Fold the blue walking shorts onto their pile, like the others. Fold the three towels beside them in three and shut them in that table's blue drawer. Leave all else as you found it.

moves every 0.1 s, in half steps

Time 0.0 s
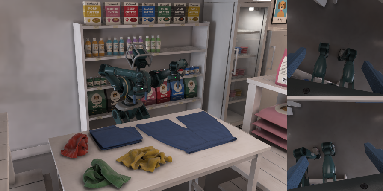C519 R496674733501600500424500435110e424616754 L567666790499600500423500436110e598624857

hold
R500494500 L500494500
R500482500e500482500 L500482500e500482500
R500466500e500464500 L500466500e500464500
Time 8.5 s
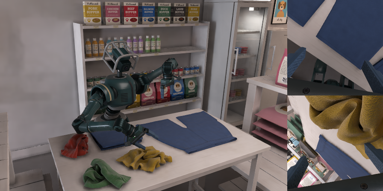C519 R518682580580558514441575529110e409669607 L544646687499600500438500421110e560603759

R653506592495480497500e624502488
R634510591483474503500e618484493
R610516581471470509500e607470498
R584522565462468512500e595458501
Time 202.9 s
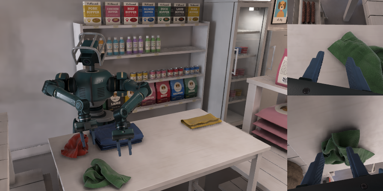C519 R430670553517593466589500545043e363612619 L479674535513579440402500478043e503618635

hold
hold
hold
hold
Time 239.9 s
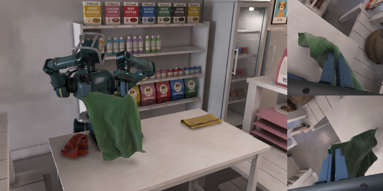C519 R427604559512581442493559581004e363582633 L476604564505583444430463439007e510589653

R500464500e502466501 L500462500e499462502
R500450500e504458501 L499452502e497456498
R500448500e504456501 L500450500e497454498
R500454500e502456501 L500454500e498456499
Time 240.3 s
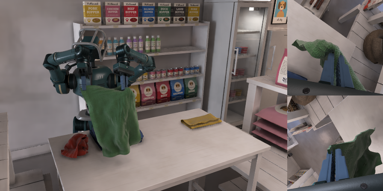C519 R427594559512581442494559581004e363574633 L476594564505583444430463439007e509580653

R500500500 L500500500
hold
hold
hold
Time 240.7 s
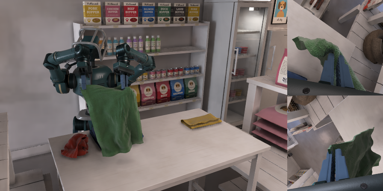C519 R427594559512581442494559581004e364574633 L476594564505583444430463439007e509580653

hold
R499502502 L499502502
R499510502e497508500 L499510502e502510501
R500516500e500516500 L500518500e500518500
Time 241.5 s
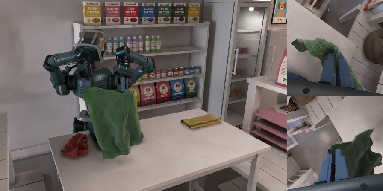C519 R427597559512581442494559581004e363577633 L476598564505583444430463439007e509583653

hold
R501500498
R500500500
hold
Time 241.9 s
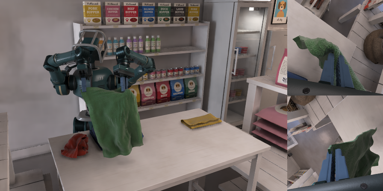C519 R427598559512581442493559581004e363577633 L476598564505583444430463439007e509583653

hold
hold
hold
hold
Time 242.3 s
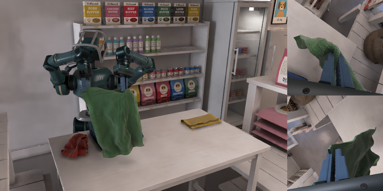C519 R427598559512581442494559581004e363577633 L476598564505583444430463439007e509583653

hold
hold
hold
hold
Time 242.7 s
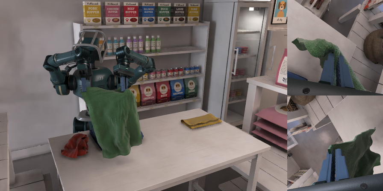C519 R427597559512581442494559581004e363577633 L476598564505583444430463439007e509583653

hold
hold
hold
hold
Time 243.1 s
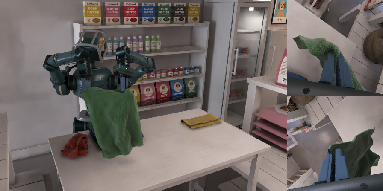C519 R427597559512581442494559581004e363577633 L476598564505583444430463439007e509583653

hold
hold
hold
hold
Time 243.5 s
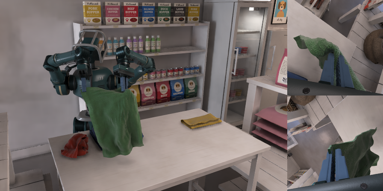C519 R427597559512581442494559581004e363577633 L476598564505583444430463439007e509583653

hold
hold
hold
hold
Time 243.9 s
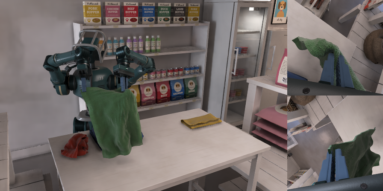C519 R427597559512581442494559581004e363577633 L476598564505583444430463439007e509583653

hold
hold
R500492500497500500500 L500492500497500500500
R500482500496500499500 L500482500496500499500
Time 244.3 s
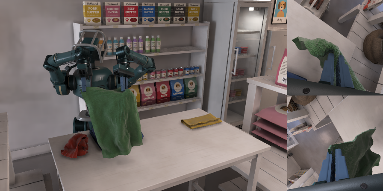C519 R427596559512580441493560580004e363577634 L476597564505582443430462439007e509583653

R500470503493500500500 L500470503491500499500
R500464503490500500500 L500464503490500500500
R500462503488500499500 L500460503490500500500
R500464503490500497500 L499462502491500499500
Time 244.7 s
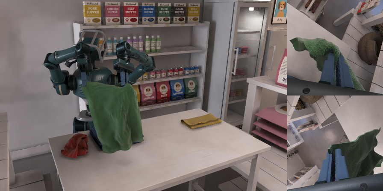C519 R427589559512576436494565576004e363575636 L477589564505578438430458442007e509581654

R499470502491500499500 L499470502491500499500
R500478500493500500500 L499476502493500500500
R500486500 L502488501496500499500
hold
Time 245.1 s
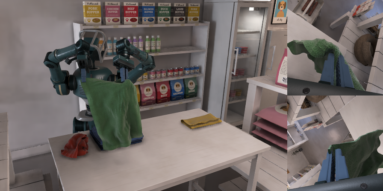C519 R427585560512573433494568573004e363573637 L476585565505576435430456444007e509580655

hold
hold
hold
B498502506
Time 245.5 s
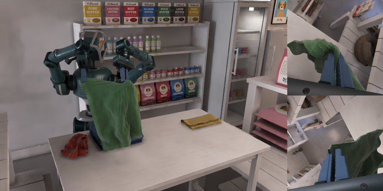C519 R427585560512573433494568573004e363573637 L476585565505576435430456444007e509580656

B494505519
B489510536
L505498503 B484514552
B481517563
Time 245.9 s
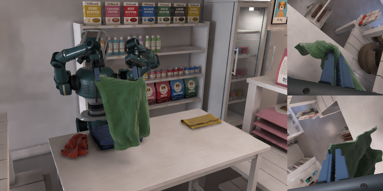C519 R448585568520573435486568572004e373573637 L497585579513576436437456436007e517580669

B479518569
B478519569
B480517564
B483515555
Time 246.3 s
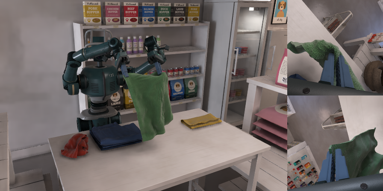C519 R482585588532573440472568568004e395573641 L528585608525575439450456425007e530580701

B487511542
B492507525
hold
L498500496 B500503500
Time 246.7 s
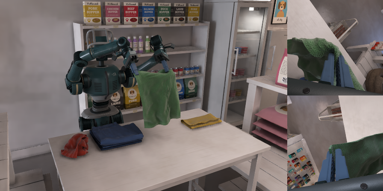C519 R492585596536573442468568566004e404573645 L536585619529575441455456422007e533580716

B501507498
B500513500
B499518501
B499523500
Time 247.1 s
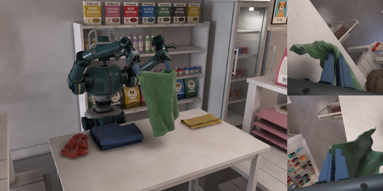C519 R497585599536573442468568566004e408573647 L541585621529576441455456422007e537580717

B499527500
B499530500
B498533500
R502500501 B498535500
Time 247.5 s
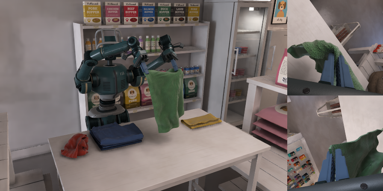C519 R508585605536573442468568566004e419573652 L552585627529576441455456422007e548580723

B498537500
B499538500
B499539500
B499539500
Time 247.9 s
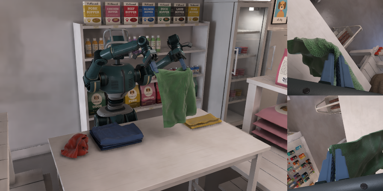C519 R523585612536573442468568566004e433573660 L566585635529576441455456422007e562580731

B498538500
B498536500
B499534500
B499532500
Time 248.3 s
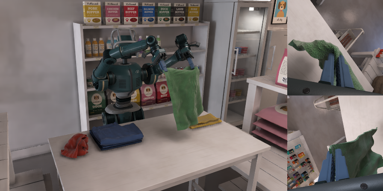C519 R536585620536573442468568566004e447573667 L580585642529575441455456422007e576580738

B499529500
B499525500
B499521500
B499517500
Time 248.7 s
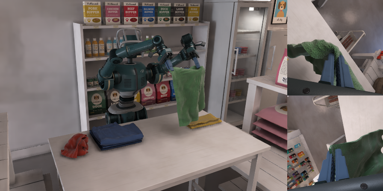C519 R545585624536573442468568566004e456573673 L589585647529576441455456422007e585580743

B499512500
B500507500
hold
hold
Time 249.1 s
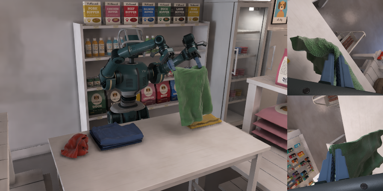C519 R547585626536573442468568566004e459573674 L591585648529576441455456422007e588580745

hold
hold
hold
hold
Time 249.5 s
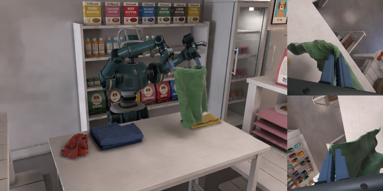C519 R547585626536573442468568566004e459573674 L591585648529576441455456422007e588580745

hold
hold
hold
hold
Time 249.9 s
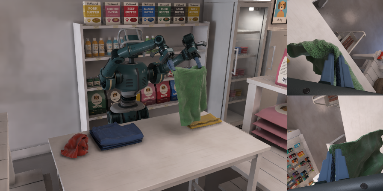C519 R547585625536573442468568566004e459573674 L591585648529576441455456422007e588580745

hold
hold
hold
hold
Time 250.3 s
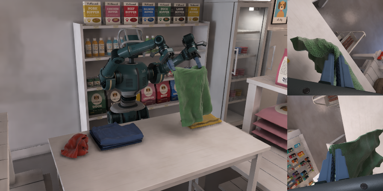C519 R547585625536573442468568566004e459573674 L591585648529576441455456422007e588580745

hold
hold
hold
hold
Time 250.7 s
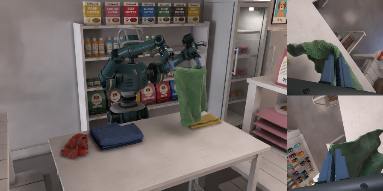C519 R547585625536573442468568566004e459573674 L591585648529576441455456422007e588580745

hold
hold
hold
hold
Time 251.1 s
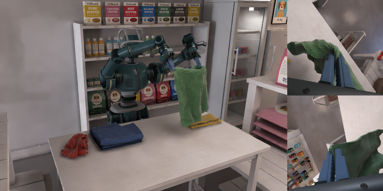C519 R547585625536573442468568566004e459573674 L591585648529576441455456422007e588580745

hold
hold
hold
hold
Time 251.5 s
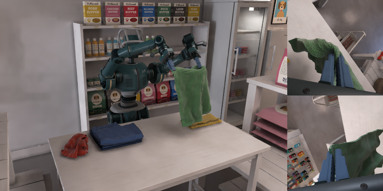C519 R547585625536573442468568566004e459573674 L591585648529576441455456422007e588580745

hold
hold
hold
hold
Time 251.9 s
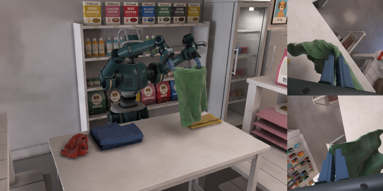C519 R547585625536573442468568566004e459573674 L591585648529576441455456422007e588580745

hold
hold
hold
hold
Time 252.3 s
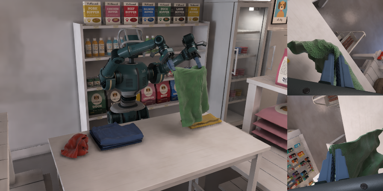C519 R547585625536573442468568566004e459573674 L591585648529576441455456422007e588580745

hold
hold
hold
hold
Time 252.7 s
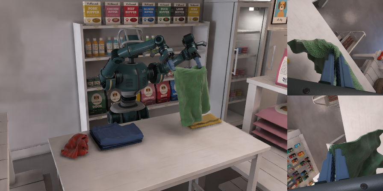C519 R547585625536573442468568566004e459573674 L591585648529576441455456422007e588580745

hold
hold
hold
hold
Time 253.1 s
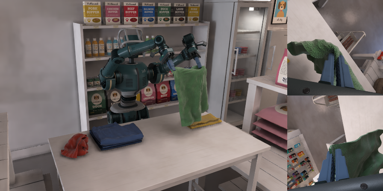C519 R547585625536573442468568566004e459573674 L591585648529576441455456422007e588580745

hold
hold
hold
hold
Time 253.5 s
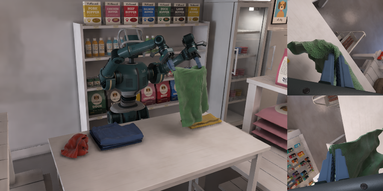C519 R547585625536573442468568566004e459573674 L591585648529576441455456422007e588580745

hold
hold
hold
hold
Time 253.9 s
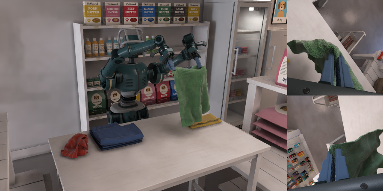C519 R547585625536573442468568566004e459573674 L591585648529576441455456422007e588580745

hold
B496501500
B484504501
B471507502
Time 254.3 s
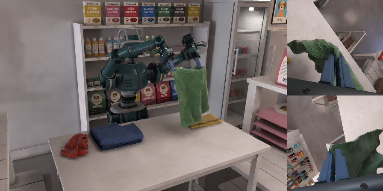C519 R546586628536573442468568566004e459573677 L590586651529576442455457422007e588580747

B464508502
B470506501
B485503500
hold
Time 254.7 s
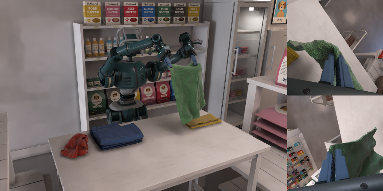C519 R544585641536573442468568565004e456573688 L588585664529575441455456422007e585580760

hold
hold
hold
hold
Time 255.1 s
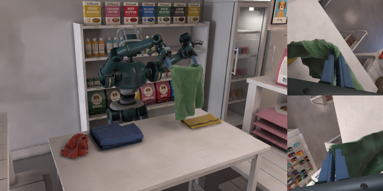C519 R544585640536573442468568566004e456573688 L588585662529575441455456422007e585580759

hold
hold
hold
hold
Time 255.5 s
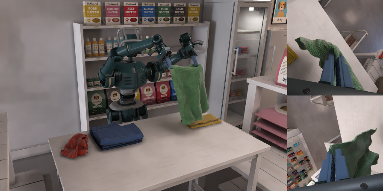C519 R544585639536573442468568566004e456573688 L588585662529576441455456422007e585580759

hold
R499500502 L499500502
R491500506502500501500 L491502506502500501500
R479500512503500502500 L482504512503498502500
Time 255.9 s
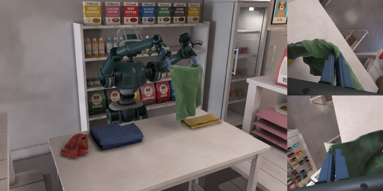C519 R543585640536574443467567566004e456573688 L587586663529576442456457422007e585580759

R466502520508500503500 L467508518505498503500
R457502526509500504500 L458510524507498505500
R448502532511500505500 L450512533508498506500
R440504539513500507500 L443514538510498507500
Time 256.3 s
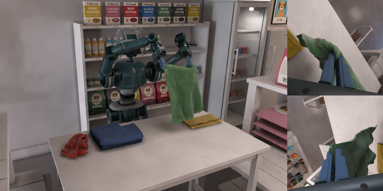C519 R534586646534578448465562570004e447570686 L578588669527580446458459419007e585579761

R440504543513500507500 L442516540511498508500
R440504543513500507500 L442516540511498508500
R443506543513500507500 L445516542510498507500
R446506545514500508500 L446516545510498507500
